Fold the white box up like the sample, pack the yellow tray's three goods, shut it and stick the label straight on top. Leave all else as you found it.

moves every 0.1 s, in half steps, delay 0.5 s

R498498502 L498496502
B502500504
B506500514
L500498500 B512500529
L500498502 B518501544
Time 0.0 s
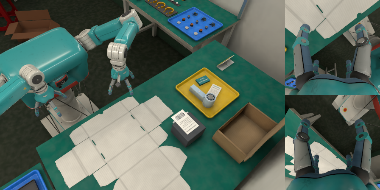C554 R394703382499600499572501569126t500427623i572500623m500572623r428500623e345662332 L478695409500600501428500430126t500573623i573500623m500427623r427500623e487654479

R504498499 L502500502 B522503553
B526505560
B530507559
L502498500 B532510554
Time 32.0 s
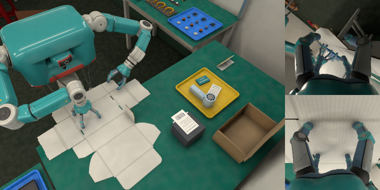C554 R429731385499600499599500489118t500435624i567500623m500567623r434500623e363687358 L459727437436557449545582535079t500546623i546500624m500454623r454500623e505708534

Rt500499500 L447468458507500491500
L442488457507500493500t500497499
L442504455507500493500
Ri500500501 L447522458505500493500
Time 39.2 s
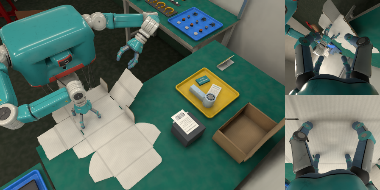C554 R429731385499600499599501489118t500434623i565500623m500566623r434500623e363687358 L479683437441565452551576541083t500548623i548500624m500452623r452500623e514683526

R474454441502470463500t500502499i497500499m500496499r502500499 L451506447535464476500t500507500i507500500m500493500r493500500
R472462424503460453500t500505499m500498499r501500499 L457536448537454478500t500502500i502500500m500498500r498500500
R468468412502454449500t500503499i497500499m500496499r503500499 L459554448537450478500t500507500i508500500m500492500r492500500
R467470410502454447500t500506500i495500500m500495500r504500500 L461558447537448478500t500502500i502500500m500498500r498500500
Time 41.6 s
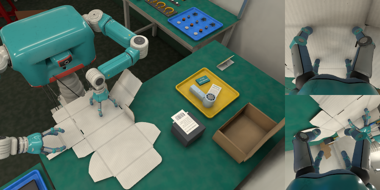C554 R413704339571560538536424554079t500454623i546500623m500546623r454500623e316697352 L451731403505600493511507599119t500567623i567500623m500434623r433500623e498677458

L502514500497500496500
hold
Lt500498501r502500501
hold
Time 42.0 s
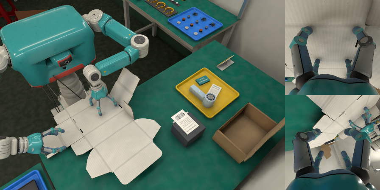C554 R413704339571560538536424554079t500454623i546500623m500547623r454500623e316697352 L450731404513597482512517598120t500567623i567500623m500434623r433500623e499677458

R502502500
R517524503502500498500 Lm500499500
R532550507503498495500
R540568508505498495500e524534510 Li498500501
R542568509 Lt500497501r503500501
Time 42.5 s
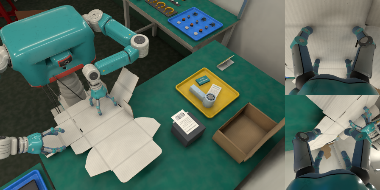C554 R413704339571560538536424554079t500454623i546500623m500547623r454500623e316697352 L450731404515597480512518598120t500567623i567500623m500434623r433500623e499677458

R542546520502500498500
R541516528 Lm500499499
R529480528
R516452526498502502500
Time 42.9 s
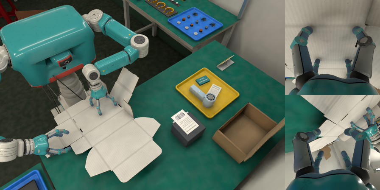C554 R418714340572557540533422552079t500454623i546500623m500547623r454500623e320702353 L450731404515597480512518598120t500567623i567500623m500434623r433500623e499677458

R510440527495502507500
R518440534495502507500 Lr504500501
R529448540495502507500
R537458543493502509500t500502500
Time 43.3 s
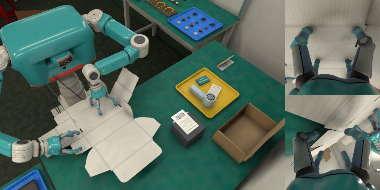C554 R426718345572556541532421552080t500454623i546500623m500547623r454500623e325705354 L450731404515597480512518598120t500567623i567500623m500434623r433500623e499677458

R546472547493502509500 Lm500500501
R552488546495502507500t500503500
R555504542495502507500 Li498500500r505500501
R554518536495502507500t500504500
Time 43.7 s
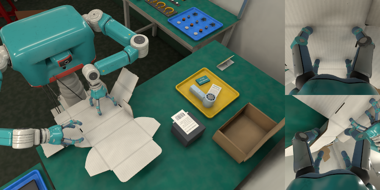C554 R430707352570561537537424554081t500452623i546500623m500547623r454500623e328698352 L450731404515597480512518598119t500566623i566500623m500433622r433500623e498677458

R551534528497502505500
R546544521 Lr504500502
R532546511 Lr504500502
R521540503500500500500
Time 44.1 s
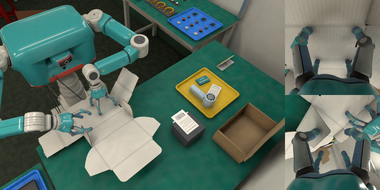C554 R441704361567567533542430557081t500453623i546500623m500547623r454500623e338694351 L450731404515597480512518598119t500566623i566500623m500434623r433500623e499677458

R510524498
R502504500t500498500 Lr503500501
R489476498t500497500e489484492 Li497500501m500501500
R475448494t500496500
